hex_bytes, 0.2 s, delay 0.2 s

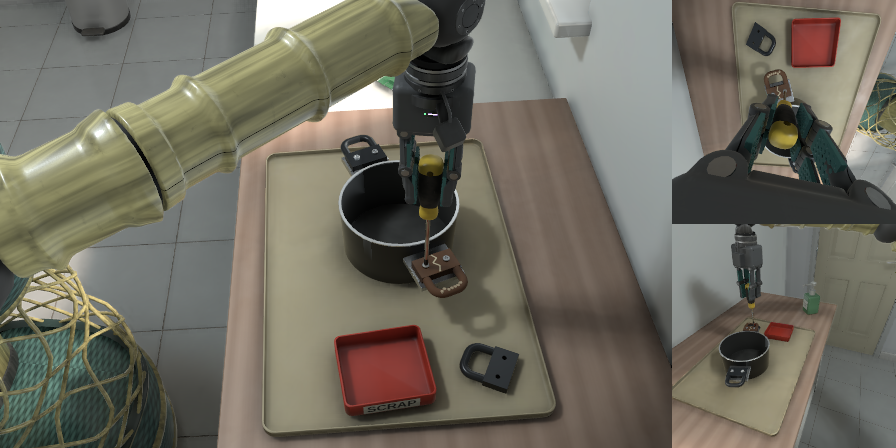R 79 602 626, 1 100 -1, -99 1 17, 27. Camera 836, -4 73 68, 100 5 0

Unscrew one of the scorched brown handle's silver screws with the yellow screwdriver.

7FF80A8007FC80563FD80
